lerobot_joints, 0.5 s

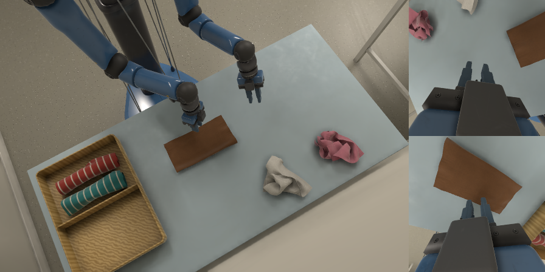R joints -33 18 89 -8 -97 -6, 512 32 126, 21 -2 -98, 59 -79 14, 20. L joints 13 1 111 7 -82 -50, 535 291 150, 51 0 -86, -53 -79 -31, 25. Torso joints 759. Base. Camera 932 -107 1318, -29 12 -95, 49 87 -4
{"right_j1.pos": -33.2, "right_j2.pos": 17.7, "right_j3.pos": 89.0, "right_j4.pos": -7.5, "right_j5.pos": -97.0, "right_j6.pos": -5.7, "right_grip.pos": 21, "left_j1.pos": 12.7, "left_j2.pos": 0.7, "left_j3.pos": 110.7, "left_j4.pos": 6.7, "left_j5.pos": -81.8, "left_j6.pos": -49.8, "left_grip.pos": 26, "t1.pos": 758.9, "forward.pos": 0.0, "left.pos": 0.0, "turn_left.pos": 0.0}

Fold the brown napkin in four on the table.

{"right_j1.pos": -36.7, "right_j2.pos": 30.6, "right_j3.pos": 69.4, "right_j4.pos": -4.6, "right_j5.pos": -96.1, "right_j6.pos": 18.7, "right_grip.pos": 29, "left_j1.pos": 16.4, "left_j2.pos": 8.4, "left_j3.pos": 105.3, "left_j4.pos": 8.1, "left_j5.pos": -84.7, "left_j6.pos": -33.7, "left_grip.pos": 39, "t1.pos": 758.9, "forward.pos": 0.0, "left.pos": 0.0, "turn_left.pos": 0.0}
